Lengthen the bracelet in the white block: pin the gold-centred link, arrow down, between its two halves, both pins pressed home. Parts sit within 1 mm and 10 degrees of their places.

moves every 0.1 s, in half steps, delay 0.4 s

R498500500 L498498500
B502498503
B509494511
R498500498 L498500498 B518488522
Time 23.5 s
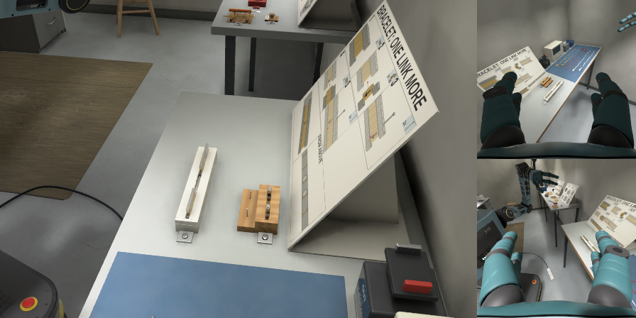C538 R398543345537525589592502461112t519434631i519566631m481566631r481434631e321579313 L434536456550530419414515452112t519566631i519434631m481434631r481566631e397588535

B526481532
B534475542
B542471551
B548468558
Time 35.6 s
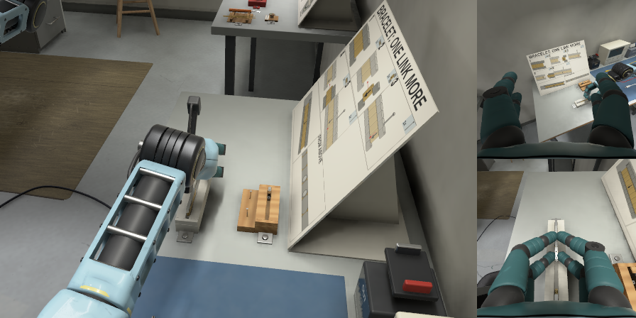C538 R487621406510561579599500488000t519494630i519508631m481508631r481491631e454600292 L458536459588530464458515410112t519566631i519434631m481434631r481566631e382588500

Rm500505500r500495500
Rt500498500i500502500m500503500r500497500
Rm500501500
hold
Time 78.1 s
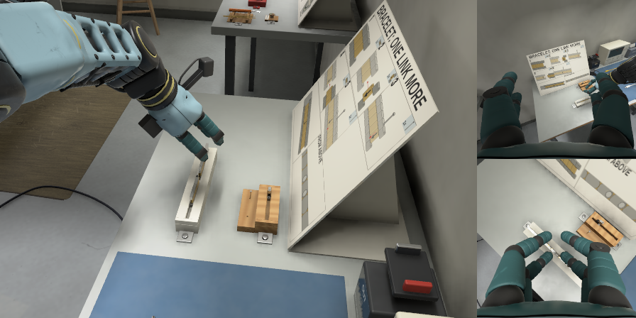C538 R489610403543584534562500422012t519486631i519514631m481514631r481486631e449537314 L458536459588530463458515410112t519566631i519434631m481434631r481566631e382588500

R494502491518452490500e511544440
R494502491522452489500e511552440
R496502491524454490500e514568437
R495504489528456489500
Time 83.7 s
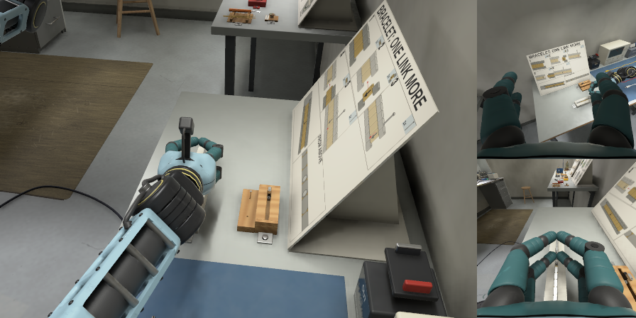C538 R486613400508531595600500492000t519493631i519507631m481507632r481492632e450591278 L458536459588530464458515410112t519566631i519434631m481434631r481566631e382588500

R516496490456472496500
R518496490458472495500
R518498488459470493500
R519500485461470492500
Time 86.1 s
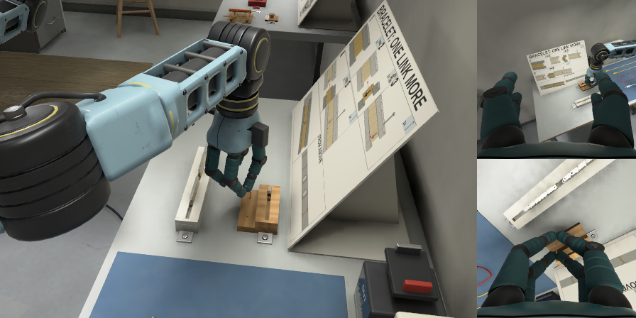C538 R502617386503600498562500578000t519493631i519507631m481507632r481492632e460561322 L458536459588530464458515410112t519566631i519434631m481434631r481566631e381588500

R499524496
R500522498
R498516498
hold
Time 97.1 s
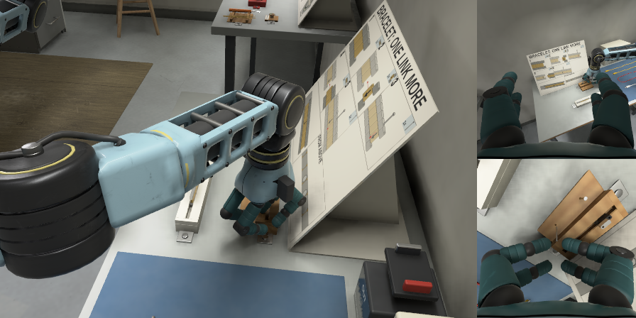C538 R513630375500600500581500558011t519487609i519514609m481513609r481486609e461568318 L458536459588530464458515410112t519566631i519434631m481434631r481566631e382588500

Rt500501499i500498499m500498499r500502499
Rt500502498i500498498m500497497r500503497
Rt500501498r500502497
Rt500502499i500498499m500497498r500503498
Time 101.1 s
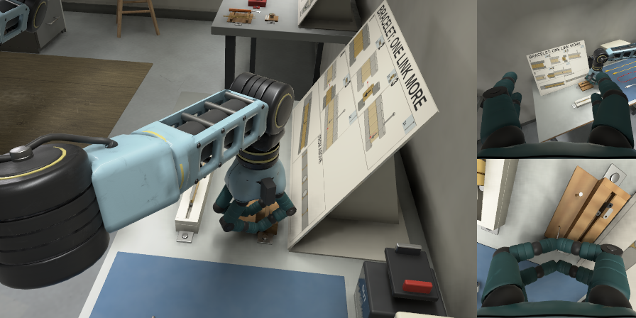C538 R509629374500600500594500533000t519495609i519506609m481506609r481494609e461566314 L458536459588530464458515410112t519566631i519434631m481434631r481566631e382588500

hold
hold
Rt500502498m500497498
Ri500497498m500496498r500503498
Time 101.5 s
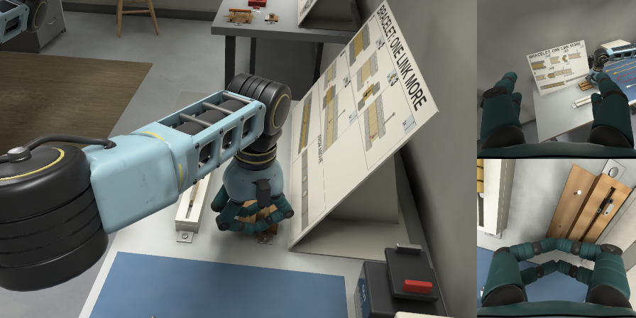C538 R508629374500600500596500527000t519495609i519505609m481506609r481494609e461565313 L458536459588530464458515410112t519566631i519434631m481434631r481566631e382588500

Rt500503498r500504498
Ri500496497m500496497
Rt500503498m500496497r500504497
Rt500502498i500497498m500497498r500503498
R498498498t500501498i500498498m500498498r500502498
R496498501
hold
Rt500501499
Ri500499499
hold
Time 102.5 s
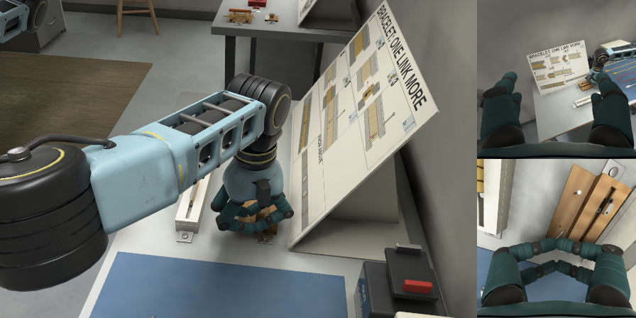C538 R508629374500600500596500527000t519494609i519506609m481506609r481494609e461565313 L458536459588530464458515410112t519566631i519434631m481434631r481566631e382588500

Rr500502499
Rm500498499
Rr500501499
R498498498
R500496500m500499498
R502496502
R504496501
R504496501
R504496501m500498499
R504496501t500501499
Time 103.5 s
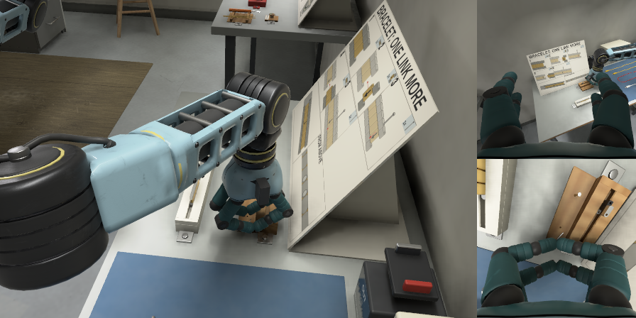C538 R508629374500600500596500527000t519494609i519507609m481506609r481493609e461565313 L458536459588530464458515410112t519566631i519434631m481434631r481566631e382588500

R505498503
R505498503
R505498503
hold
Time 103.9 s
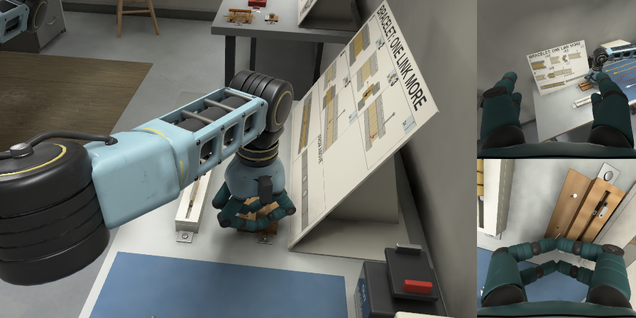C538 R509629374500600500596500527000t519494609i519507609m481507608r481493609e461565315 L458536459588530464458515410112t519566631i519434631m481434631r481566631e382588500

hold
Rr500502499
hold
hold
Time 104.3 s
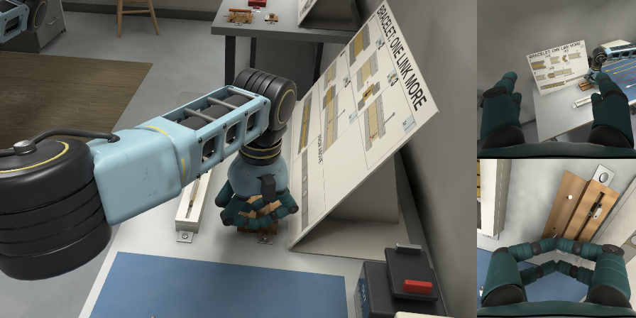C538 R510628375500600500596500527000t519494609i519507609m481506609r481493609e461566316 L458536459588530464458515410112t519566631i519434631m481434631r481566631e382588500

R495498497500516500500t500500499i500499499r500501499e498492502
R491498496500532500500t500497500i500502500m500502500r500498500
R488498494500544500500t500493500i500507500m500506500r500494500
R486498493500550500500t500492500i500509500m500509500r500492500
R486498493500552500500
R486498493500552500500i500504500m500504500
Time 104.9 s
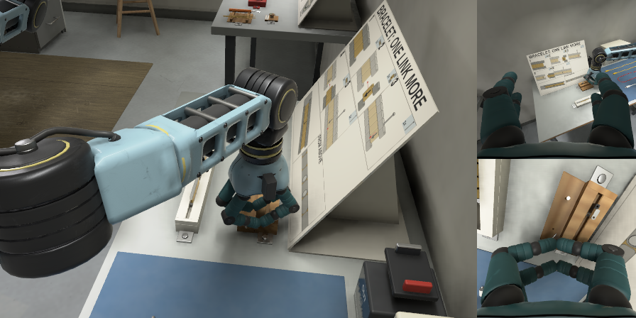C538 R510628375500600500597500526000t519494609i519507608m481506609r481493609e461566316 L458536459588530464458515410112t519566631i519434631m481434631r481566631e382588500

R486498491500552500500
R486498491500552500500i500500501
R486498491500554500500
R486498491500554500500t500501500i500499500m500499500r500501500
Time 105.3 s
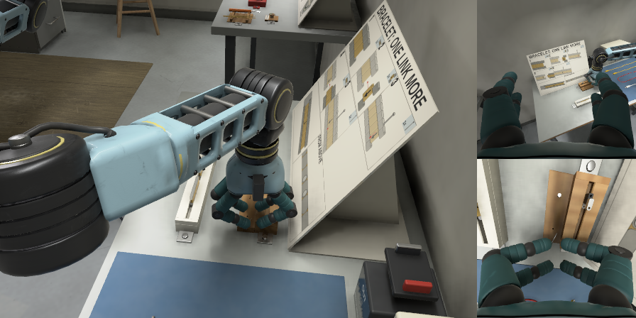C538 R508628375500600500600500501012t519486609i519514608m481513609r481487609e461564315 L458536459588530464458515410112t519566631i519434631m481434631r481566631e382588500

R485498489500554500500
R487498489502552500500i500499500
R485498487502552500500
R485498489500550500500e496488491
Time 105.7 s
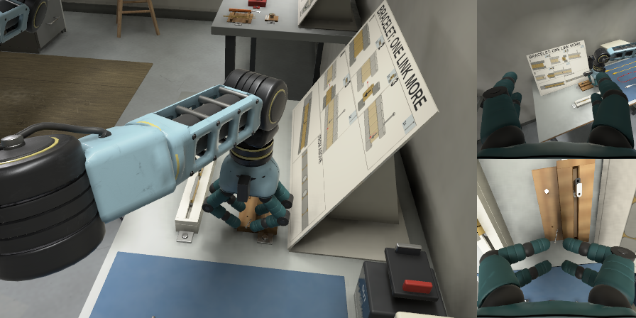C538 R507628374500600500596500474014t519485609i519515609m481515609r481485609e461563313 L458536459588530464458515410112t519566631i519434631m481434631r481566631e382588500

R488498491500536500500e497488495
hold
hold
hold
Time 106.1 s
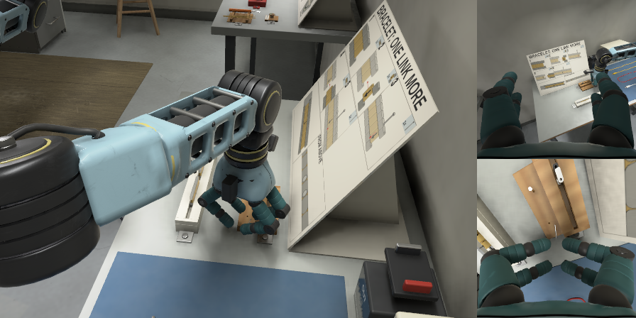C538 R505628373500600500585500447012t519486609i519514609m481514609r481486609e460562311 L458536459588530464458515410112t519566631i519434631m481434631r481566631e382588500

R499500496500502500500
hold
hold
hold
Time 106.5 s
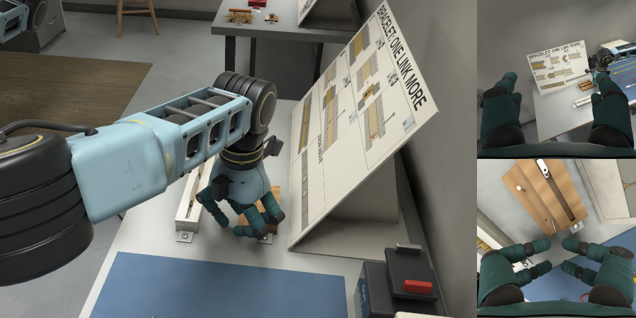C538 R503628372500600500576500435012t519486609i519514609m481514609r481486609e460560310 L458536459588530464458515410112t519566631i519434631m481434631r481566631e382588500

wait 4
R498510498
R496520499
R496526499
R496522499
R498514498
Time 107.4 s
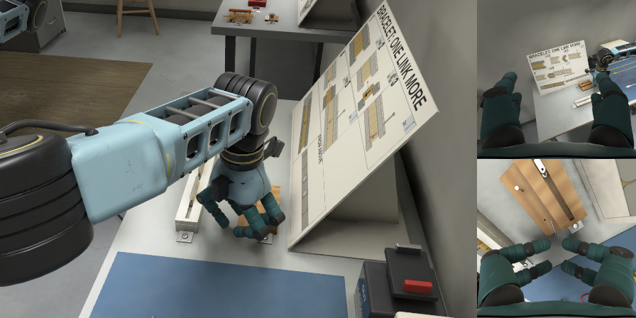C538 R504628371500600500575500434012t519486609i519514609m481514609r481486609e460560310 L458536459588530464458515410112t519566631i519434631m481434631r481566631e382588500

R498506498
hold
hold
hold
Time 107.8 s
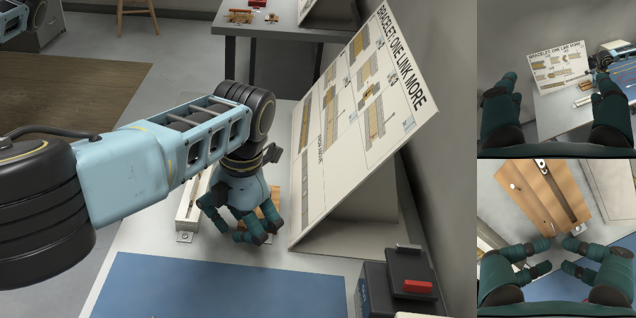C538 R503631372500600500575500434012t519486609i519514609m481514609r481486609e460561310 L458536459588530464458515410112t519566631i519434631m481434631r481566631e382588500

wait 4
R498502498
R500506498
R500508498
R499508496
hold
hold
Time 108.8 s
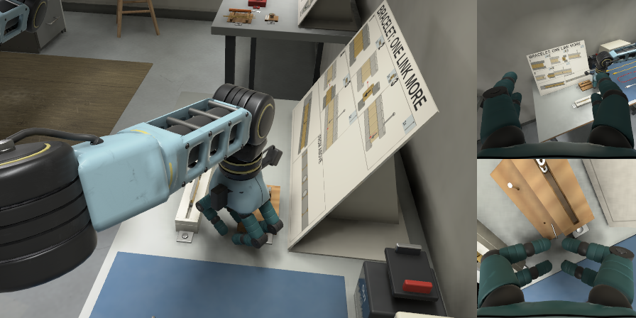C538 R503632372500600500575500434012t519486609i519514609m481514609r481486609e460562310 L458536459588530464458515410112t519566631i519434631m481434631r481566631e382588500

hold
Rt500500501
hold
R498502498
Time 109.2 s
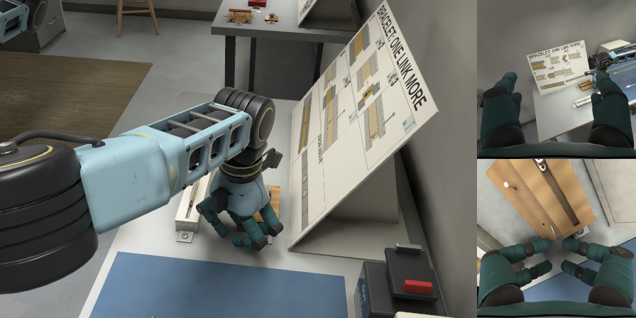C538 R503633371500600500575499434012t519486609i519514609m481514609r481486609e460562310 L458536459588530464458515410112t519566631i519434631m481434631r481566631e382588500

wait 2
Rt500505500i500495500m500495500r500505500
hold
Ri500495500
Rt500504501i500495500m500495500r500505500
Rt500504501i500495500m500495500r500505500
Rt500504501i500495500
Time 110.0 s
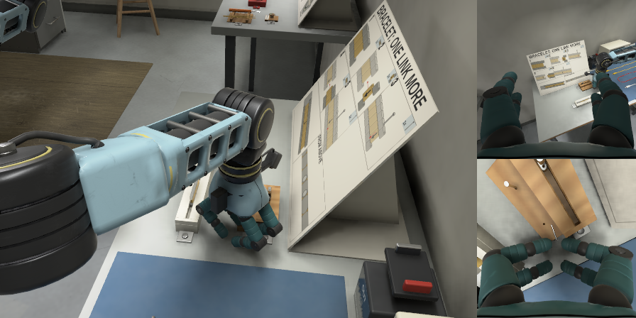C538 R503634372500600500575500434008t519489608i519513609m481512609r481488609e460562310 L458536459588530464458515410112t519566631i519434631m481434631r481566631e382588500

Rt500501500i500498499m500499499r500501499
Rt500502499i500495497m500496497r500504497
hold
hold
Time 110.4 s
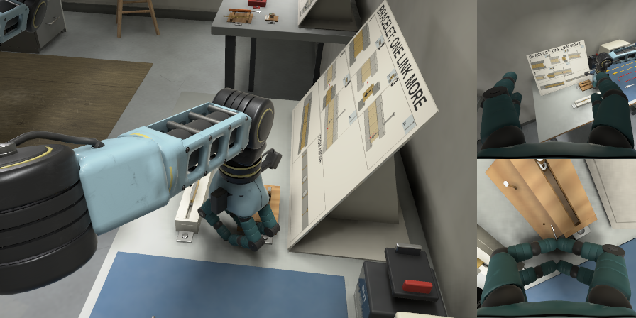C538 R503634372500600500575499434000t519494608i519507610m481507609r481493609e460562310 L458536459588530464458515410112t519566631i519434631m481434631r481566631e382588500

R500496498i500497498m500496498r500504498
R500494498
R500490498
R498486498
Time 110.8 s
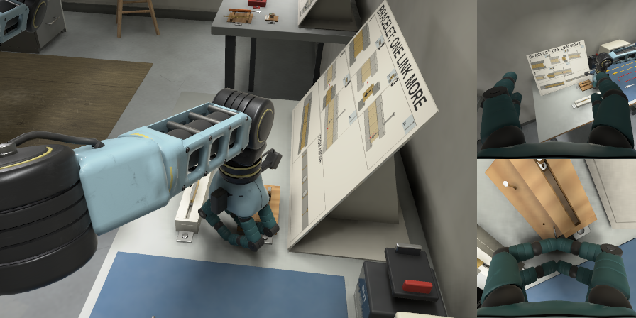C538 R503634372501600500575499434000t519495608i519506609m481506608r481494608e460562310 L458536459588530464458515410112t519566631i519434631m481434631r481566631e382588500

R498482498
R498478498
R498476498
R499478496
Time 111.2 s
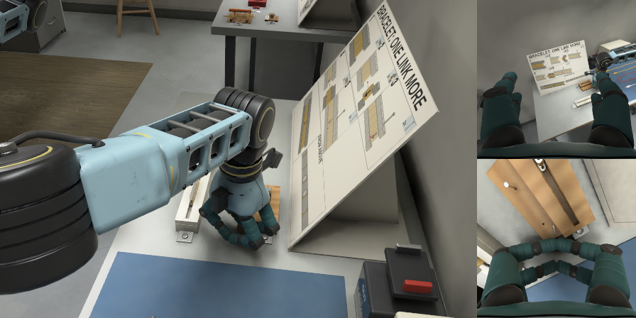C538 R503633372500600500575500434000t519495609i519505609m481506609r481494609e460562310 L458536459588530464458515410112t519566631i519434631m481434631r481566631e382588500

R497484497
hold
R498496498
hold
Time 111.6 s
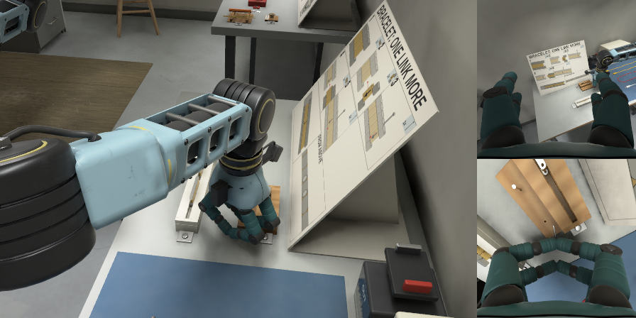C538 R503630372500600500575499434000t519495609i519505609m481506609r481494609e460561310 L458536459588530464458515410112t519566631i519434631m481434631r481566631e382588500

hold
hold
hold
hold
Rt500503498
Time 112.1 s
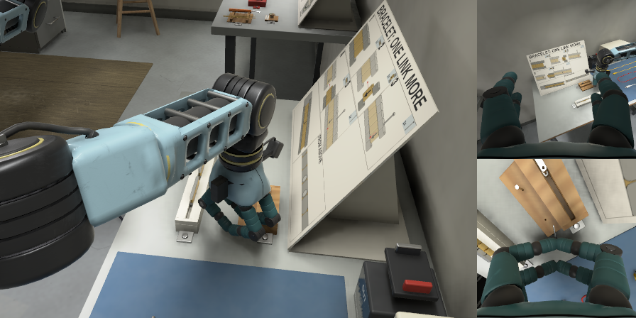C538 R503628372500600500575499434000t519495609i519505609m481506609r481494609e460560309 L458536459588530464458515410112t519566631i519434631m481434631r481566631e382588500

hold
R498498498
R498488498500498500500
R496478501500494500500
R486468511498486500500
R473466527498480502500
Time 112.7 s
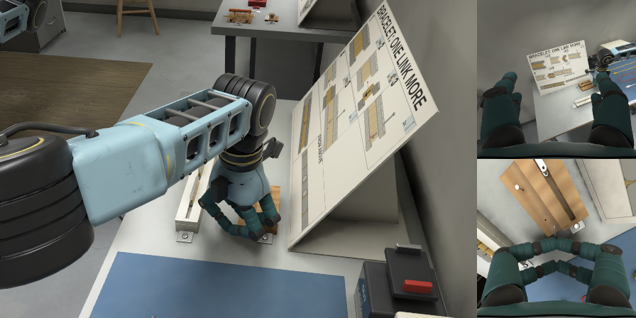C538 R503628372500600500575500434000t519495609i519506609m481506609r481494609e460560309 L458536459588530464458515410112t519566631i519434631m481434631r481566631e382588500

R462472541498474502500
R454484550497472503500
R449492555497470503500
R447496557497470503500
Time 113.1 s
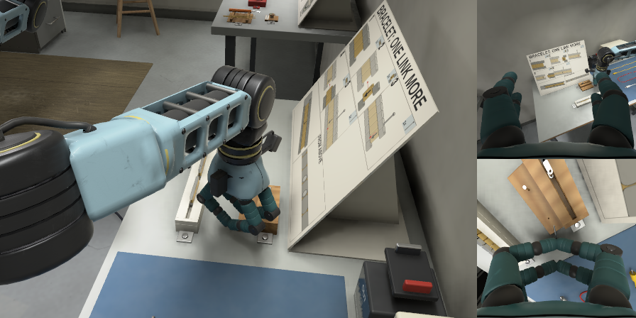C538 R502625372500600499578499437000t519495609i519506609m481506609r481494609e460559310 L458536459588530464458515410112t519566631i519434631m481434631r481566631e382588500

R447498557498470502500
R447498557498470500500
R449500555498470500500
R452502550498472500500
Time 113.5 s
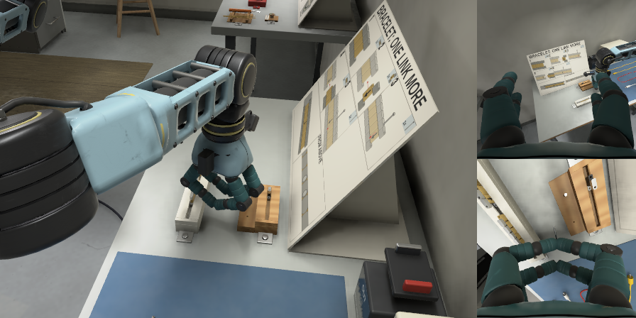C538 R496623380499600497586500450000t519495609i519506609m481506609r481494609e459558314 L458536459588530464458515410112t519566631i519434631m481434631r481566631e382588500

R463508537498480502500e496500536
R476512522
R490510509
R494508501500498500500
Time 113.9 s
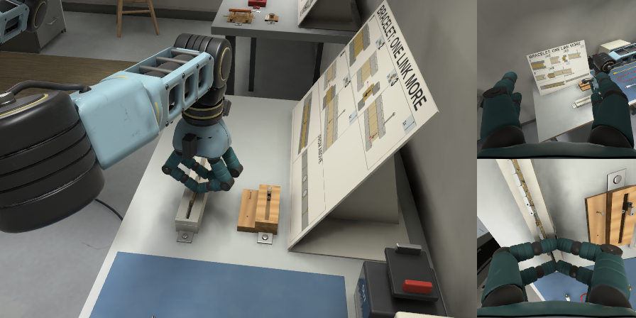C538 R488623389499600496593499464000t519495609i519506609m481506609r481494609e459558320 L458536459588530464458515410112t519566631i519434631m481434631r481566631e382588500

hold
hold
hold
hold
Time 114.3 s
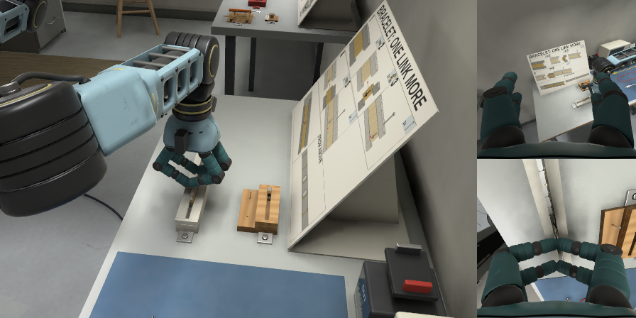C538 R484624393498600495596500470000t519495609i519506609m481506609r481494609e459558325 L458536459588530464458515410112t519566631i519434631m481434631r481566631e382588500

hold
Rt500503497i500497499
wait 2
R500494498
R500492498
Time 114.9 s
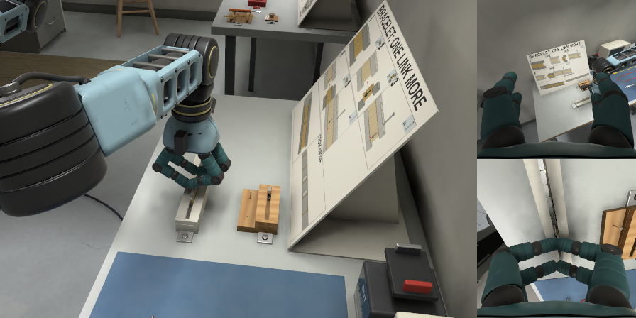C538 R484625393499600495596500471000t519495609i519506609m481506609r481494609e459558325 L458536459588530464458515410112t519566631i519434631m481434631r481566631e382588500

R500488498t500501500i500496497
R498486500
R498486502i500495496
R499488506
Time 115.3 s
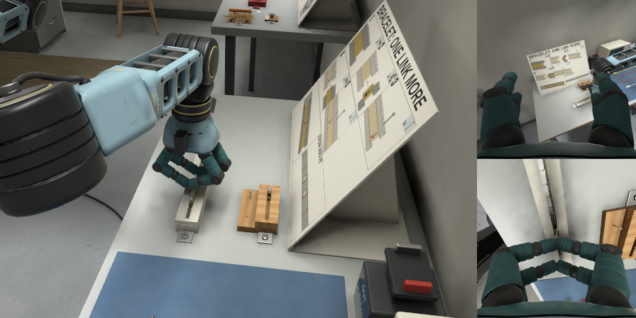C538 R484624393499600495596500471000t519496608i519506610m481506609r481494609e459558325 L458536459588530464458515410112t519566631i519434631m481434631r481566631e382588500

R500492508
R500494508
R499496506t500501499i500497497m500498498r500502498
hold
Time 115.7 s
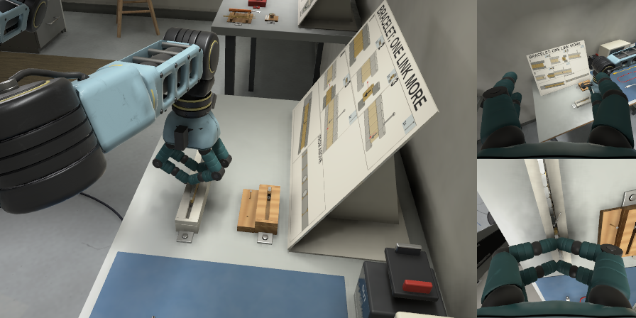C538 R484623394499600495596500471000t519495609i519506610m481506609r481494609e458557325 L458536459588530464458515410112t519566631i519434631m481434631r481566631e382588500

Rt500500499
Ri500498498m500498499r500502499
hold
Ri500498498
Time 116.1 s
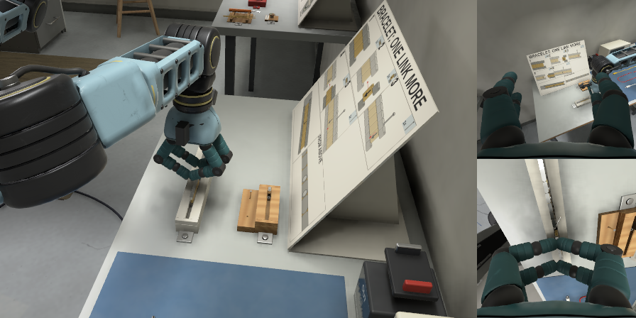C538 R485622395499600495596500471000t519495609i519507610m481506609r481494609e458557327 L458536459588530464458515410112t519566631i519434631m481434631r481566631e382588500

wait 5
R500506498492486502500
R502512500484474504500r500501499
R502518500481470504500m500499499
R502522500481472504500i500498498
R501520494m500499498r500502498
R499518486
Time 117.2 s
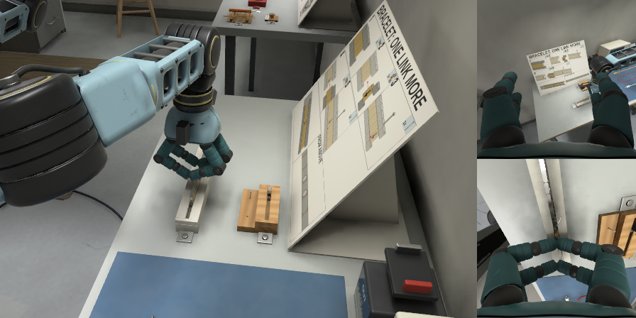C538 R485622395498600493596500474000t519494608i519507609m481506609r481494609e458557327 L458536459588530464458515410112t519566631i519434631m481434631r481566631e382588500

R497512478
R496506472m500498499
R495502468
R495500468i500497498m500497498r500503498
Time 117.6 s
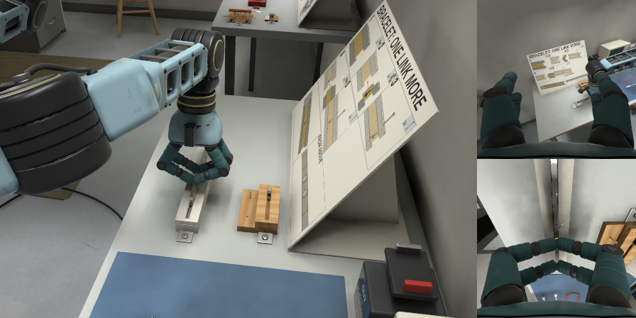C538 R485625395498599483599500487000t519494608i519507609m481507609r481493609e457560334 L458536459588530464458515410112t519566631i519434631m481434631r481566631e382588500

R495500468i500498499m500498499r500502499
R496500472
hold
R497500488m500497499
